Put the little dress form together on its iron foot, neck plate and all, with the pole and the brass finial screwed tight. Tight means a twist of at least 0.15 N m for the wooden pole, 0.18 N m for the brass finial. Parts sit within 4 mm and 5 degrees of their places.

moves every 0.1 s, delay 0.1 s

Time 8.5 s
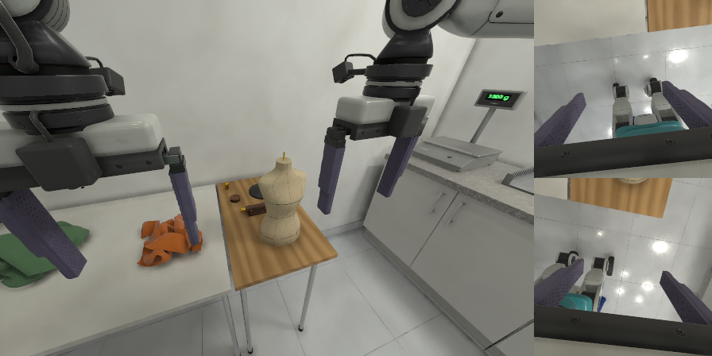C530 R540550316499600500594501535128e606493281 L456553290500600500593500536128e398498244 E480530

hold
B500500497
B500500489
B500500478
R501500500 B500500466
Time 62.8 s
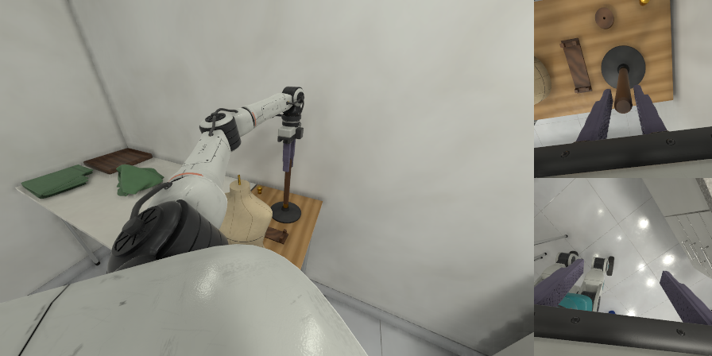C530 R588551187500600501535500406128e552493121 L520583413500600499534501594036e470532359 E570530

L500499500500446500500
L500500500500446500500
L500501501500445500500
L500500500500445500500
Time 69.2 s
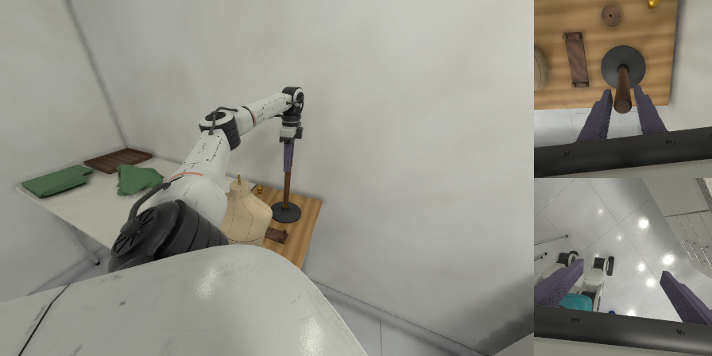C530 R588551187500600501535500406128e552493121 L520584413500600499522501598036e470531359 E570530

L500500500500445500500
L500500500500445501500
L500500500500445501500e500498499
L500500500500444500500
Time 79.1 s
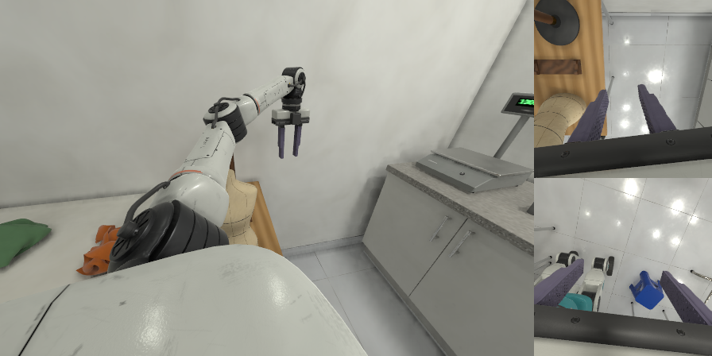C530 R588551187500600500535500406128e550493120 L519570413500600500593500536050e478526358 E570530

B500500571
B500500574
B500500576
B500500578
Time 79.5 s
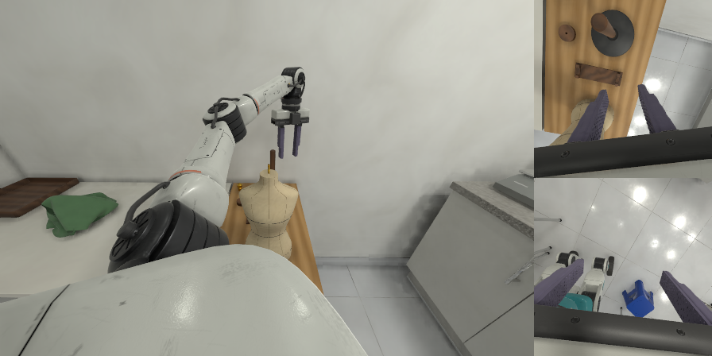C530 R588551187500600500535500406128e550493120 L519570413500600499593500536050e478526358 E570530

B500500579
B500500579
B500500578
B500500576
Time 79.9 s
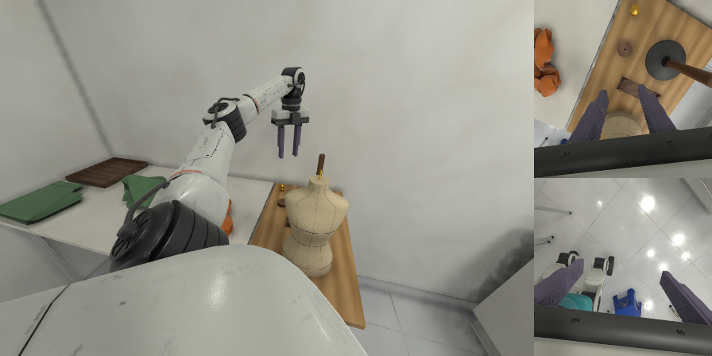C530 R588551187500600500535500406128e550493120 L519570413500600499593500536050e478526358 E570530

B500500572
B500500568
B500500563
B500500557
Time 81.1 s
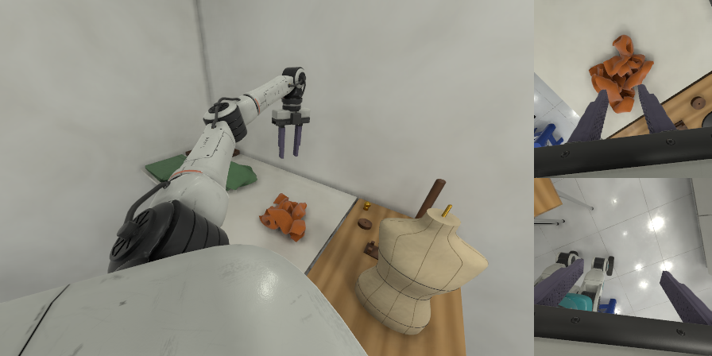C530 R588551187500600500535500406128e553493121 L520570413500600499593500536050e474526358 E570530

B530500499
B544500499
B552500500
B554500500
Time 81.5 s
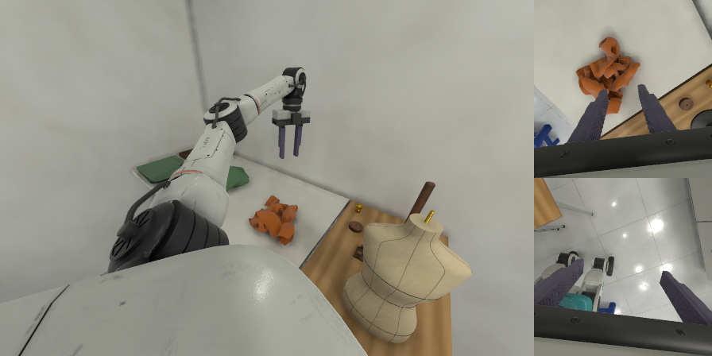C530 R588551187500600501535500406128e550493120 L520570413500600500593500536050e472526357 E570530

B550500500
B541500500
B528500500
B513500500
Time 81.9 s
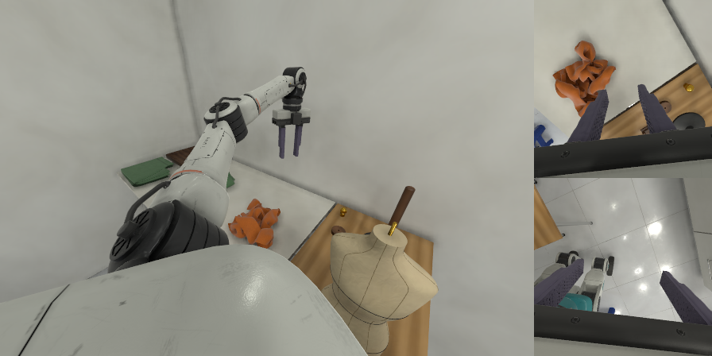C530 R588551187500600500535501406128e550493121 L520570413500600499593501536050e472526357 E570530

hold
hold
hold
hold
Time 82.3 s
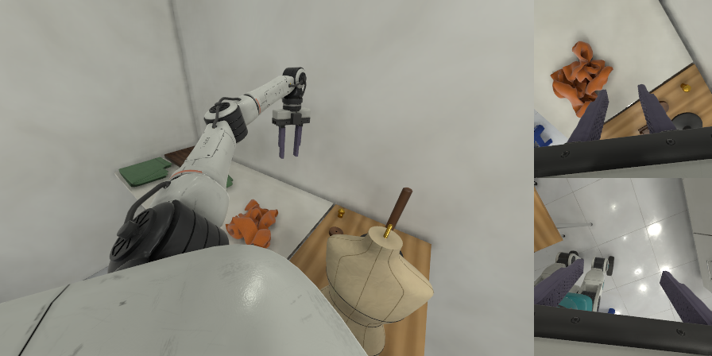C530 R588551187500600501535500406128e553493122 L520570413500600499593500536050e475526358 E570530

hold
hold
L503502497500501500535
L509506494500503500500
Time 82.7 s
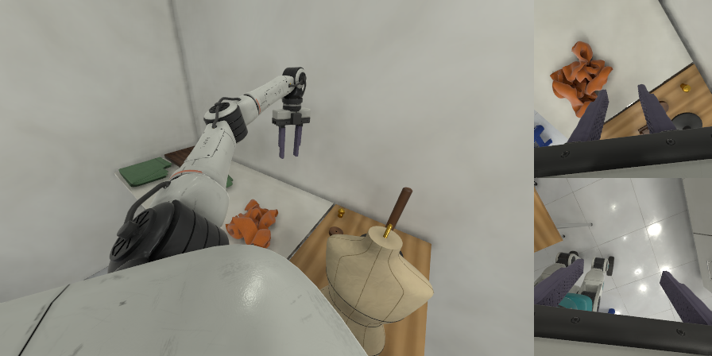C530 R588551187500600501535500406128e553493121 L520570413500600499593500536050e475526358 E570530

L516514490500505500500
L522521485500508500500
L529528480500514500500
L535533476500519500500
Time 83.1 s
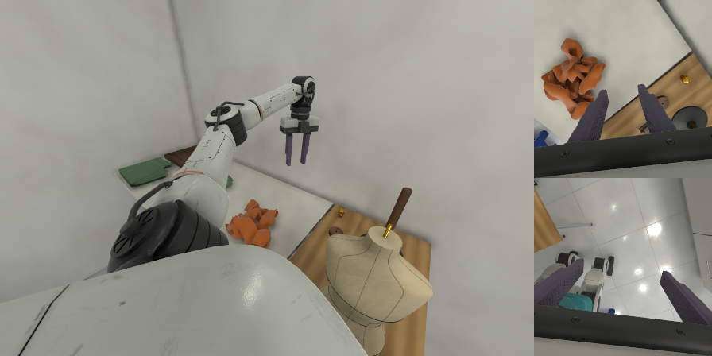C530 R588551187500600501535500406128e553493121 L528577408500600500597500525054e474528359 E570530

L538536475500524499500
L538536474500526499500
L538536474499527499500
L539537474499528499500
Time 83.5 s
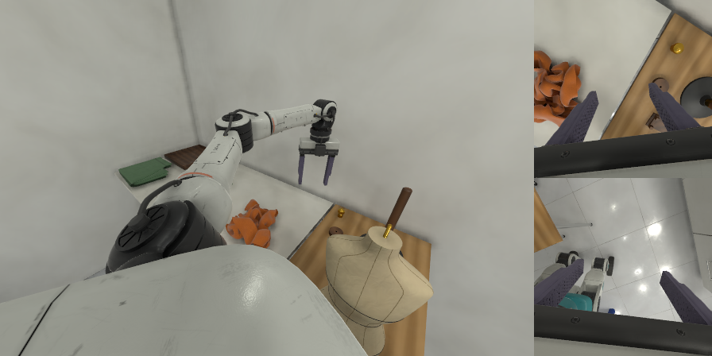C530 R588551187500600501535500406128e553493121 L545594396499600500599501488085e479532359 E570530

L538537474500527499500
L538537474500525499500
L535538477500521499500e529507494
L530540480500516500500
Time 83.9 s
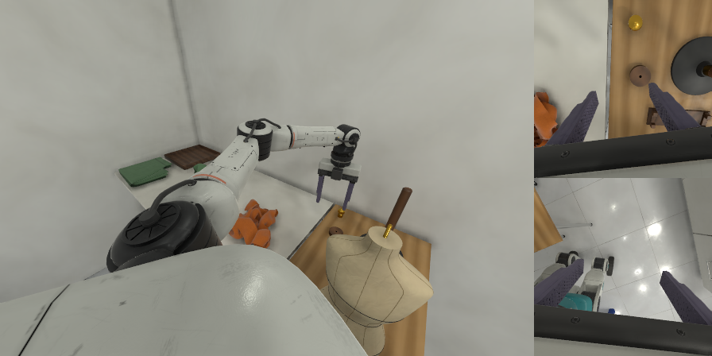C530 R588551187500600500535500406128e553493121 L562611385500600499587500450085e491536358 E570530

L519538487500510500500
L508533494500505499500
L502524499500502499500
L501516501
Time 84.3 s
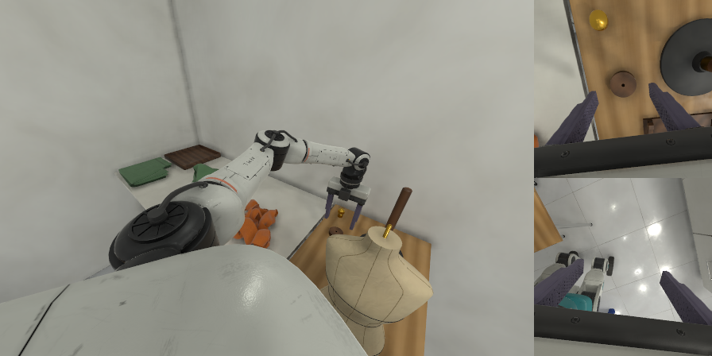C530 R588551187500600500535500406128e552493121 L569627380499600499579500438085e500541355 E570530

L501508500
L500502500
hold
hold
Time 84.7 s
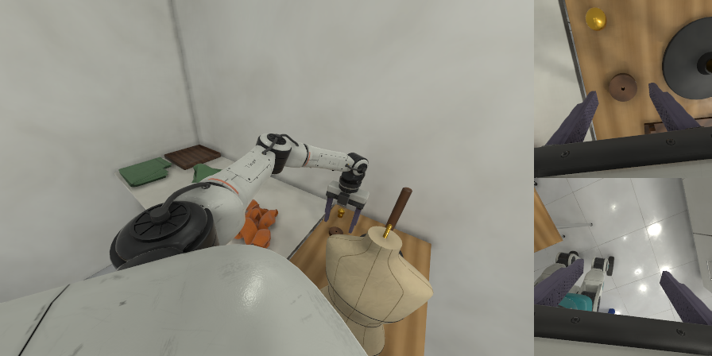C530 R588551187500600501535501406128e552493121 L569630380500600499579500438085e501543355 E570530

L500505500
L499510499501500500500
L499515499
L499516500
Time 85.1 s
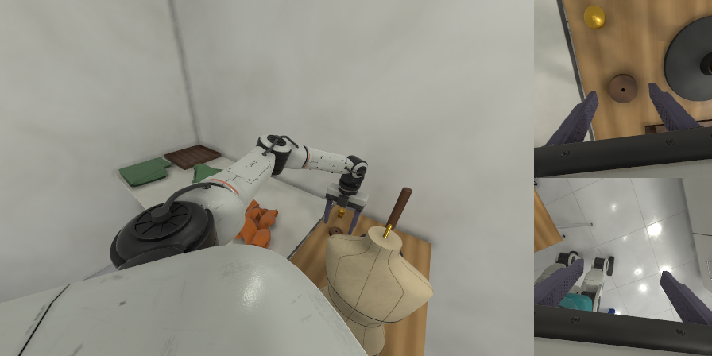C530 R588551187500600501535501406128e552493121 L569633380500600500579500438085e501544355 E570530

L500514500
L500512500
L500509500
L500507500
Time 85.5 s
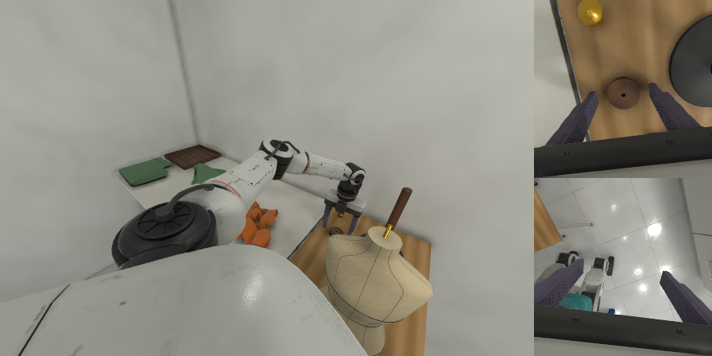C530 R588551187500600501535501406128e552493121 L569639380500600500579500438085e503547354 E570530

L500505500
L500503500
hold
L500501500
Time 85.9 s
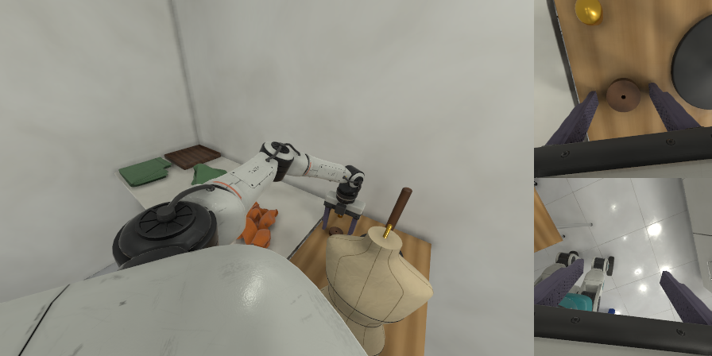C530 R588551187500600501535501406128e552493121 L569641380500600500579500438085e503548354 E570530

hold
hold
L500500500500500499460
L500500500500500499460
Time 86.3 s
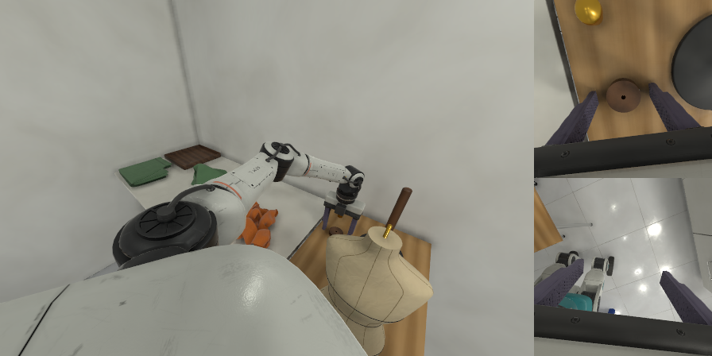C530 R588551187500600501535501406128e552493121 L569641380500600500579500438085e503548354 E570530

L500499500500500500460
hold
L500500500500500500460
L500500500500500500460
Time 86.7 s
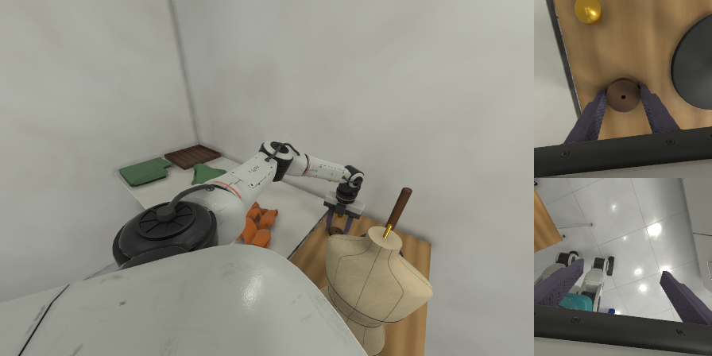C530 R588551187500600501535501406128e552493121 L569641380500600500579500438053e502548354 E570530

L500499500500500500490
L500494500500500500490
L500487500500500500490
L499476498
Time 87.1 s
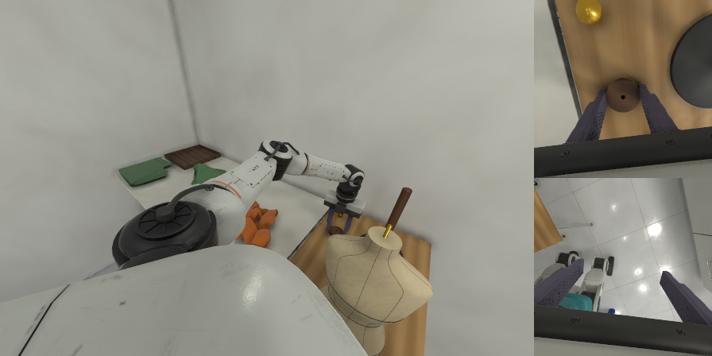C530 R588551187500600500535500406128e552493121 L569639380500600500579500438053e502547354 E570530

L498467494500499500500
L496461486500497500500
L493459477499496501500
L491459471499495501500e483481504
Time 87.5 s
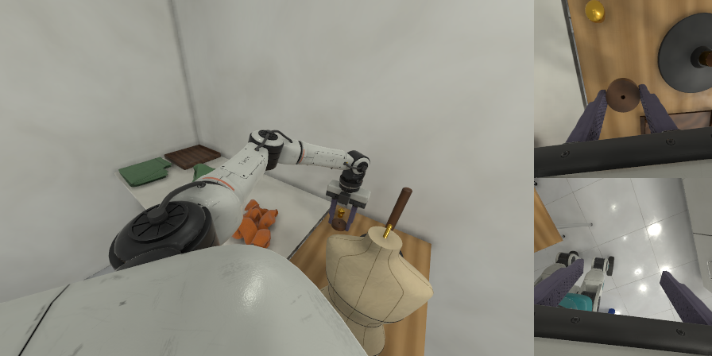C530 R588551187500600500535500406128e552493121 L568624375501600501581500441053e497541356 E570530

L491459468499494501500e483482503
L490460468499493501500e484486502
L490461468499492501500e487487501
L490461467499492501500e490488500
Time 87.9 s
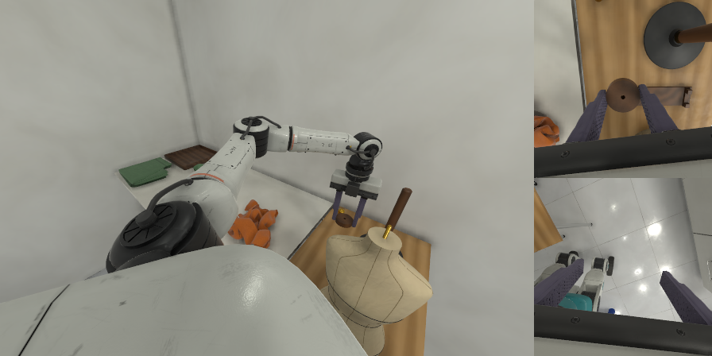C530 R588551187500600500535500406128e553493121 L564606361501600501586500449053e489534358 E570530

L491460466499491501500e493486499
L491461466499491501500
L491461467499491501500
L490461467499491501500
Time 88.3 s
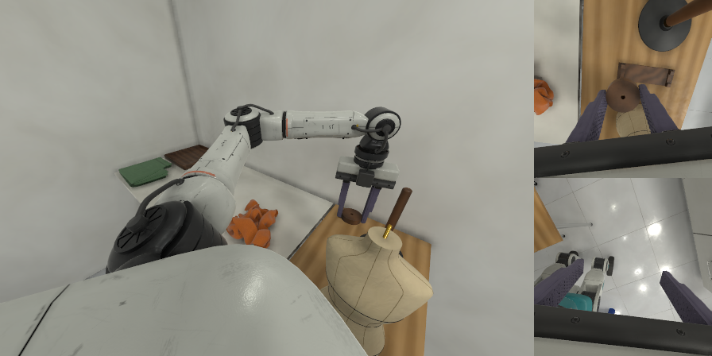C530 R588551187500600500535500406128e553493121 L560588347501600501592499461053e485528358 E570530

L490460466499491500500
L491460466499492500500
L491461467499493501500e506480493
L491461467499493501500e507477491
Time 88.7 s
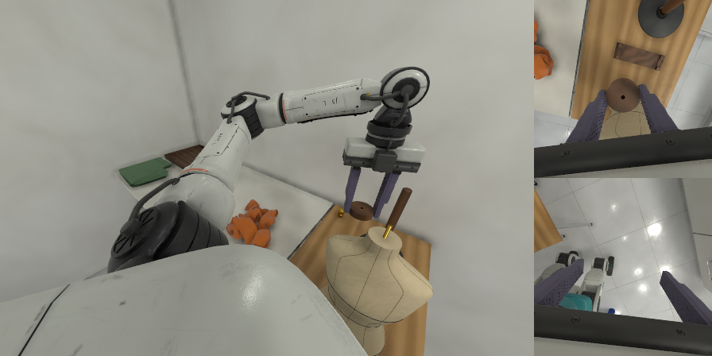C530 R588551187500600500535500406128e553493121 L555570332501600500596499474053e485522356 E570530

L491461467500493501500
L491462468500494501500
L491464469499495500500
L492472473499497500500e504480490
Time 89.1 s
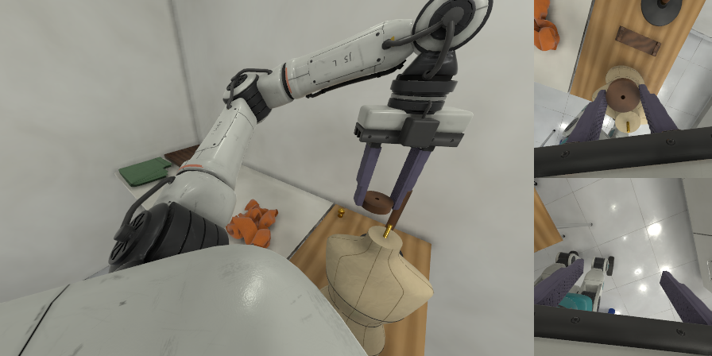C530 R588550187500600500535500406128e552493121 L551553318501600501599500483053e489512352 E570530

L494482479499498500500e500480490
L497496488e498489494
L499507496
L500507500
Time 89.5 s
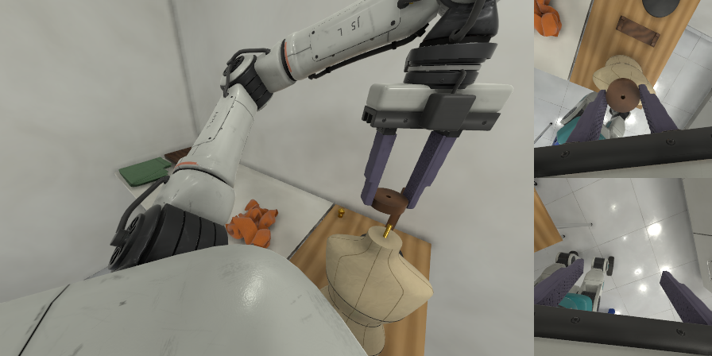C530 R588551187500600501535501406128e553493122 L549547310501600500599499486053e489504349 E570530

hold
hold
L500500496
L500501492
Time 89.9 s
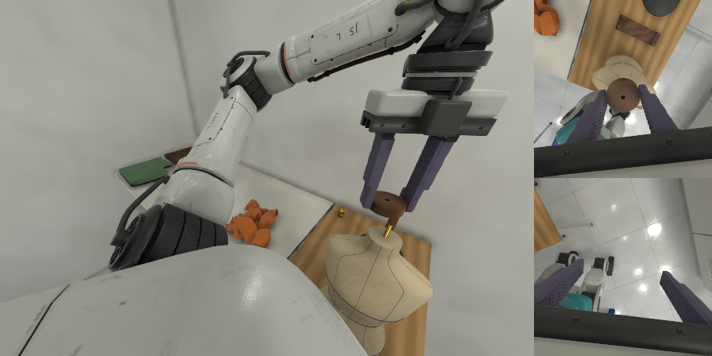C530 R588550187500600501535501406128e552493121 L549548310501600500599499486053e489505349 E570530

L500502487501500501500
L499502484
L499504488
L500505494
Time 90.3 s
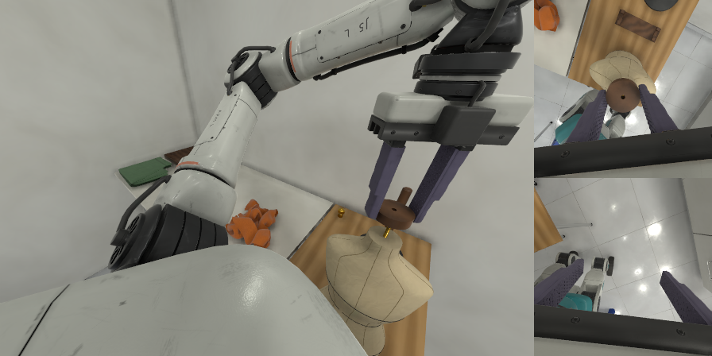C530 R588550187500600501535501406128e552493121 L549549304500600501599500486053e492504347 E570530

L500503498
hold
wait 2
L500501501
L500503501499500500500
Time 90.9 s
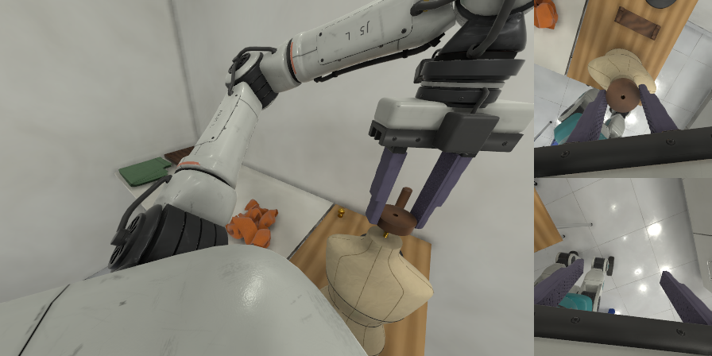C530 R588550187500600501535500406128e552493121 L549550303500600500599500486053e492504347 E570530

L500505500
L500505500
L500505500
L500505500
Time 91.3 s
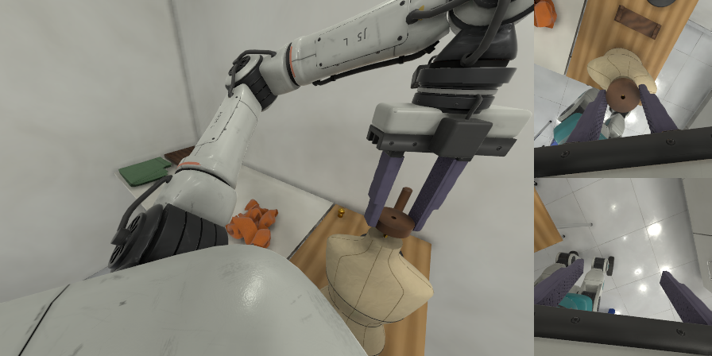C530 R588550187500600501535501406128e552493121 L549552303500600500599500486053e492505348 E570530

L500505500
L500505500
L500505500
L500505500
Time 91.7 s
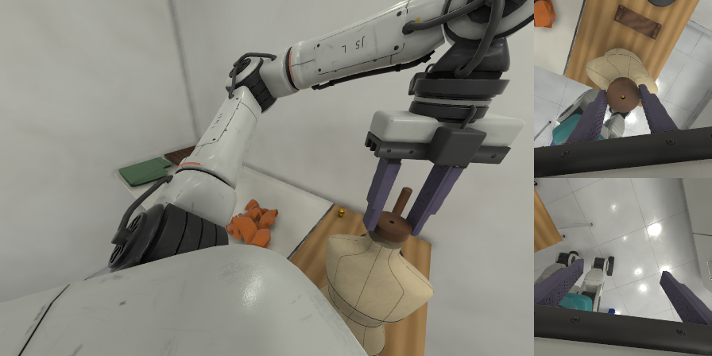C530 R588550187500600501535501406128e552493121 L549554303500600500599500486053e492506348 E570530

L500505500
L500505500
L500505500
L500505500e498499500
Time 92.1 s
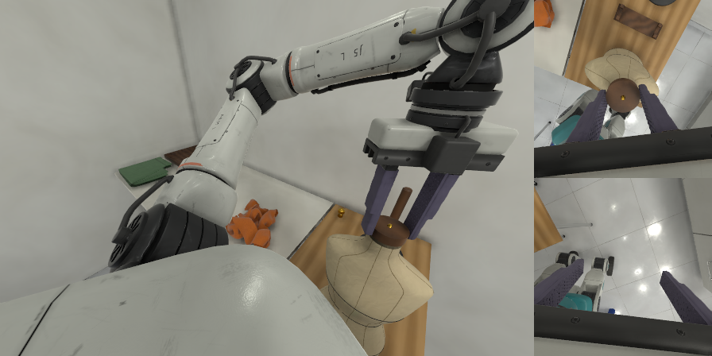C530 R588550187500600501535501406128e552493121 L549557303500600500599500486053e492507349 E570530

L500505500
L500505500
L500500500
hold
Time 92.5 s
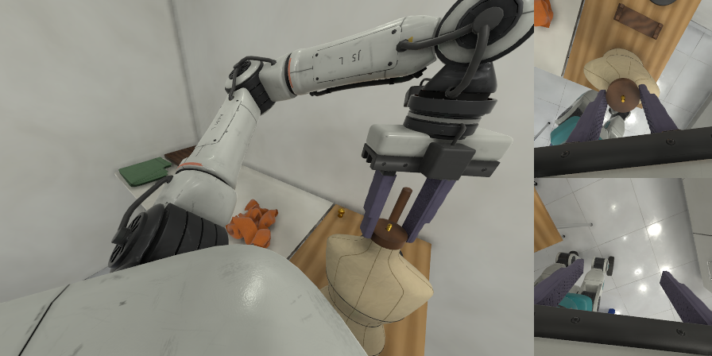C530 R588550187500600501535501406128e553493122 L549558303500600500599500486053e492507349 E570530

hold
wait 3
L500500500500500500525
hold
hold
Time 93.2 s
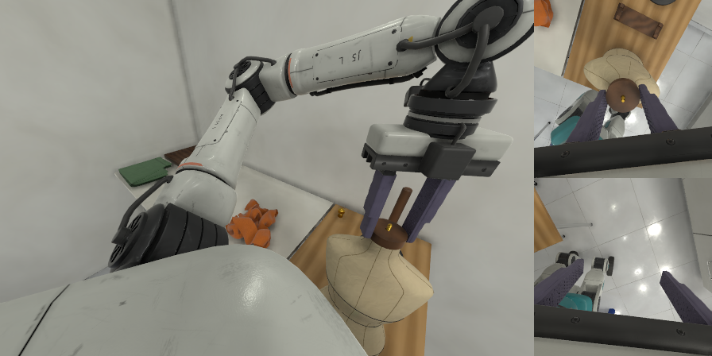C530 R588550187500600501535501406128e552493121 L549558303500600500599500486053e491507349 E570530

hold
hold
hold
hold
L499495500
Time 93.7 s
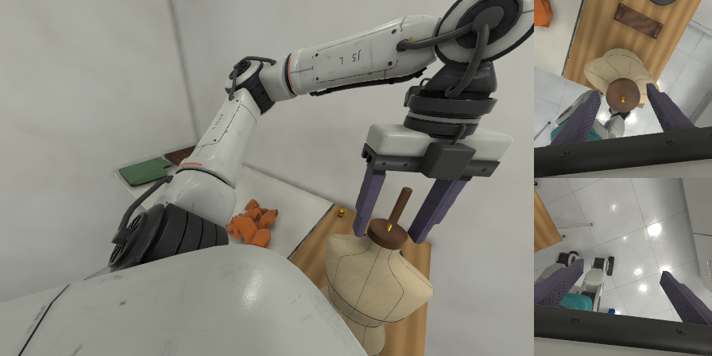C530 R588550187500600501535500406128e552493121 L549558303500600500599500486078e491507349 E570530

L499487500
L500477500
L501470500
L501474504
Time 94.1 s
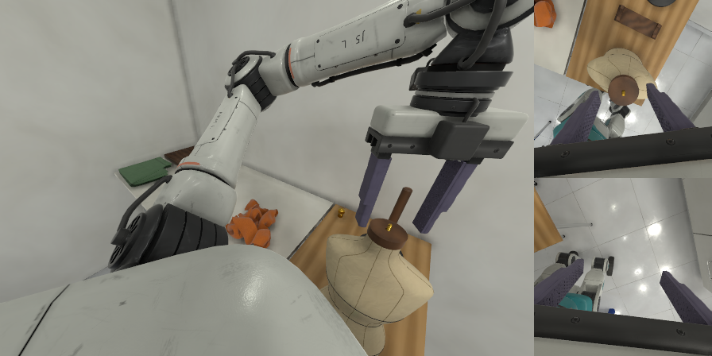C530 R588550187500600501535500406128e552493121 L549550303500600500599500486078e492505348 E570530

L502484510501501500482
L507501522502502499500
L511517534502503498500e492512509
L513528542503504498500
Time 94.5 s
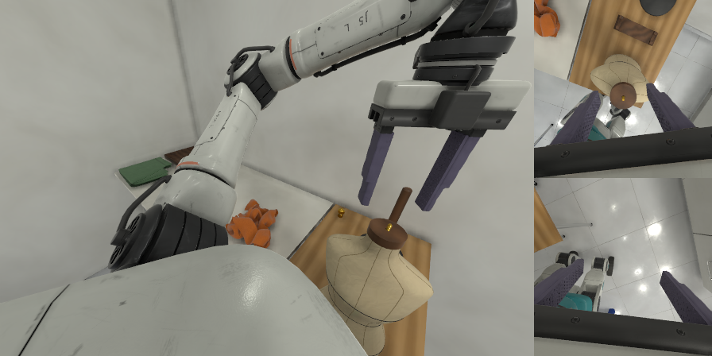C530 R588551187500600501535501406128e552493122 L551547310501600501599499484078e492504348 E570530

L514533546504506497500
L514536548505507497500
L515537548506507496500
L515537549507508496500
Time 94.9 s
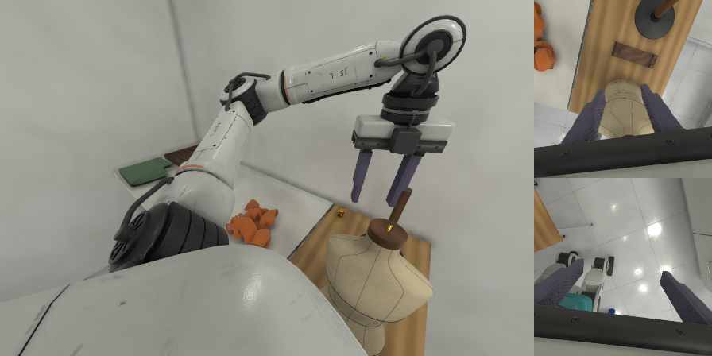C530 R588550187500600501535501406128e552493121 L557562331505600506597497475060e487513353 E570530

L515536549507509496500e489517507
L515536548507509496500
L515536548508509496500
L515536549508509496500
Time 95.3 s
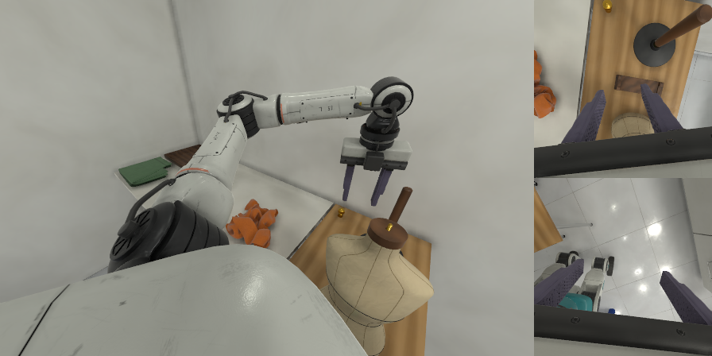C530 R588550187500600501535501406128e552493121 L563578352512598515592495462060e483522357 E570530

L516535549508510496500
L516536549508509496500
L516536548508508497500
L515536548508508497500e507509501
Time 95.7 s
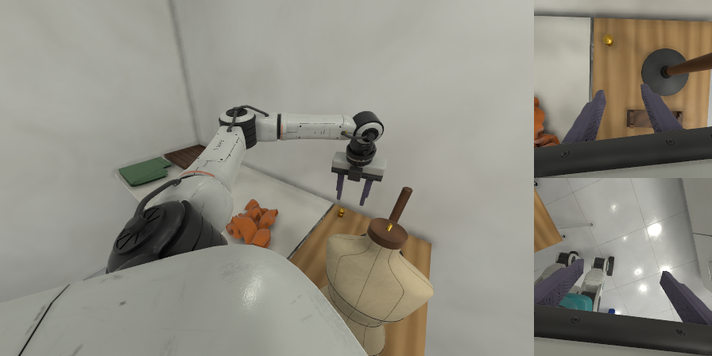C530 R588550187500600501535501406128e552493121 L570594374518595523586496449060e482529358 E570530

L516536547507507497500
L516536545506506497500
L515538541505505498500
L513535532504503499500
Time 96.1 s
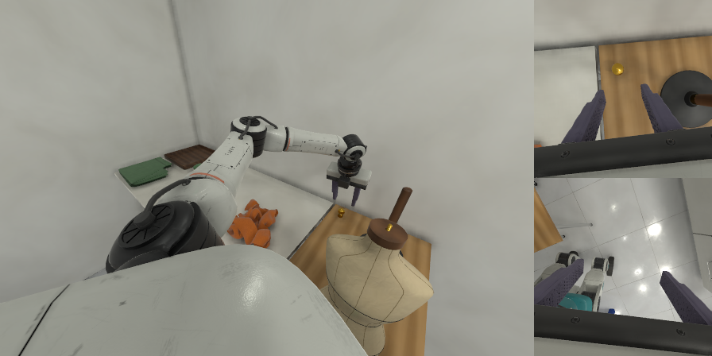C530 R588551187500600501535500406128e552493121 L576610395523593530580499440060e487534358 E570530

L511531521
L509524512
L507517507
L504509503501501499500
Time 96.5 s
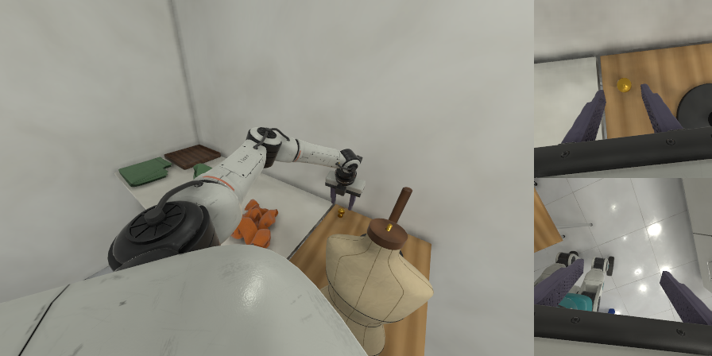C530 R588550187500600501535500406128e552493121 L580623403524592532579500439060e495540357 E570530

L502503501
hold
hold
L502507501
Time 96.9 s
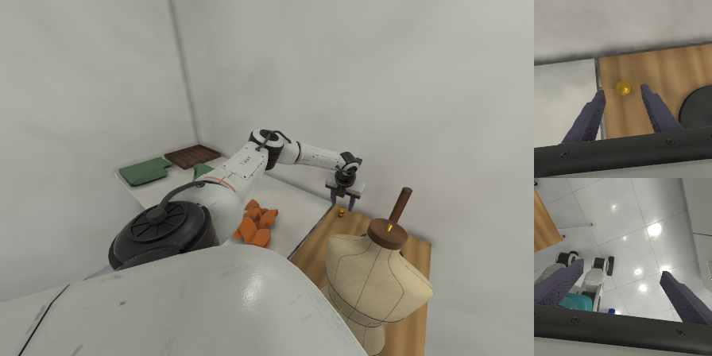C530 R588550187500600501535501406128e552493121 L581624404525591532578500438060e497541357 E570530

L504513503
L506517504500499499500
L505518505
L505516505
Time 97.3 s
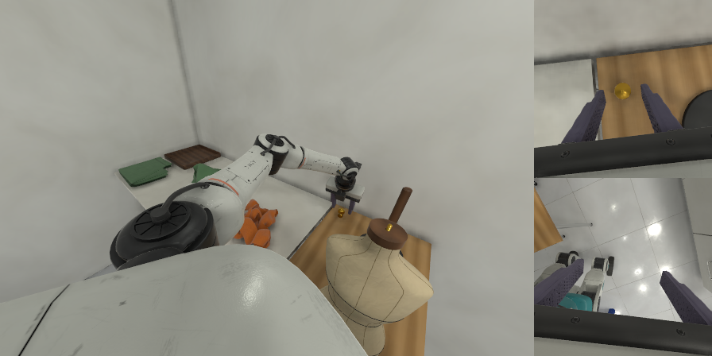C530 R588551187500600501535500406128e552493121 L582630405525591532579500439060e499544356 E570530

L503513505500500500500
L503509503
L502506502
L502505501
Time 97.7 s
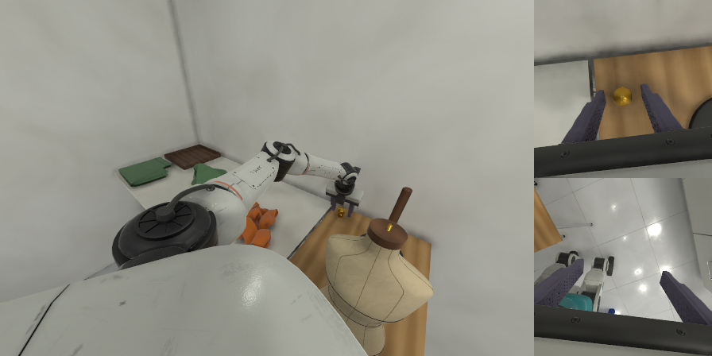C530 R588550187500600501535500406128e552493121 L584636407525591532579500439060e504548354 E570530

L501504502
hold
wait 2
L500500500500500500460
L500500500500500500460
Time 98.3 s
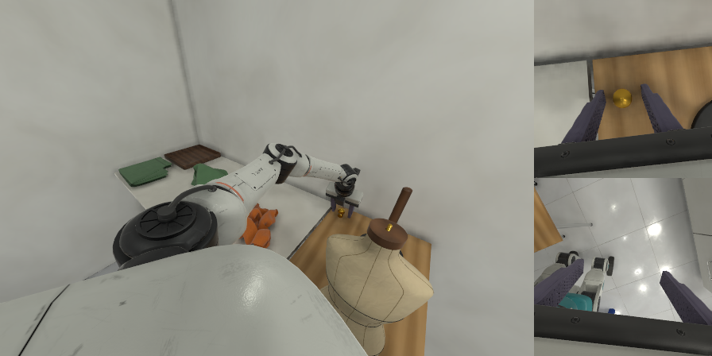C530 R588550187500600501535501406128e552493121 L584637408525591532579500439060e505549353 E570530

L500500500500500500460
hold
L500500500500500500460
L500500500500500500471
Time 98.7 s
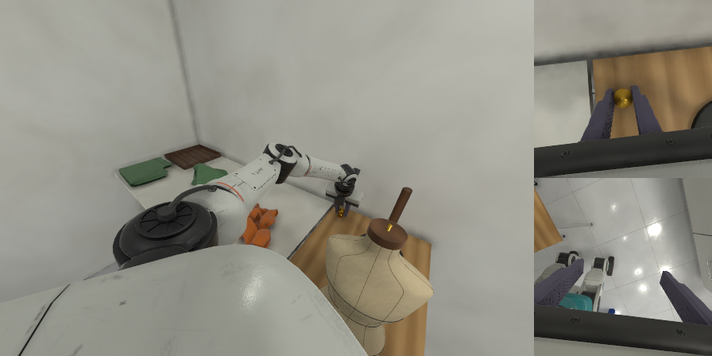C530 R588550187500600501535501406128e552493121 L584637408525591532579500439029e505549353 E570530

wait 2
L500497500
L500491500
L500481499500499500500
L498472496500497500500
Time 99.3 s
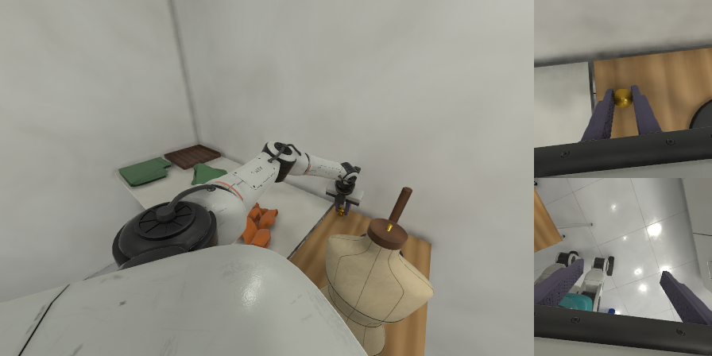C530 R588550187500600500535500406128e552493121 L584634408525591532579500439028e504548353 E570530

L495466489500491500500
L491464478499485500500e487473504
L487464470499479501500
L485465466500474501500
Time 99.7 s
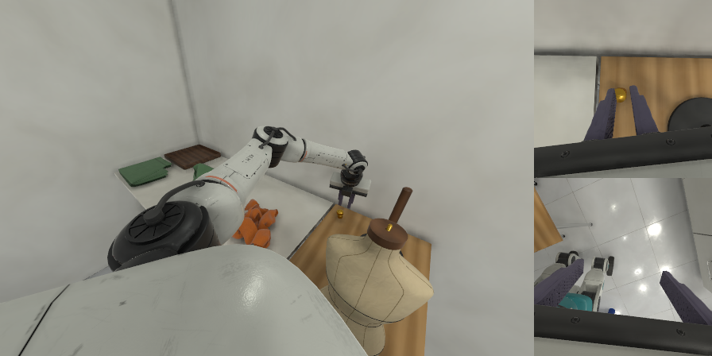C530 R588550187500600500535500406128e552493121 L581619401520591536588499453013e499539356 E570530

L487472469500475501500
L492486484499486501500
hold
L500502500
